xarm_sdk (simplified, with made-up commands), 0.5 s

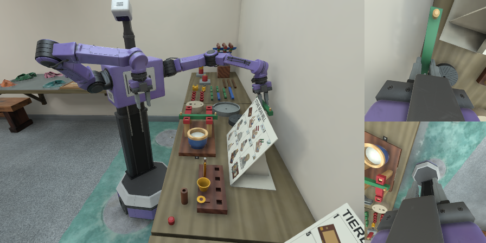R 396 -99 1081, 0 0 -100, -12 -99 0, 39. L 630 546 975, 26 5 -96, -61 -76 -21, 22. Base. Camera 1186 -440 1434, -72 51 -47, 60 80 -4
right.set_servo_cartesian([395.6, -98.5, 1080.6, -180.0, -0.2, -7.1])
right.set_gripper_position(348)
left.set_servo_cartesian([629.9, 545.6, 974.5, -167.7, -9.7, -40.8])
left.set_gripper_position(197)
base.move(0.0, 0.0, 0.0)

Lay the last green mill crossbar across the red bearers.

right.set_servo_cartesian([395.5, -98.7, 1080.6, -179.9, -0.2, -7.1])
left.set_servo_cartesian([619.8, 535.5, 1054.2, -168.0, -9.4, -43.9])
left.set_gripper_position(0)
base.move(-0.3, 0.0, 0.0)
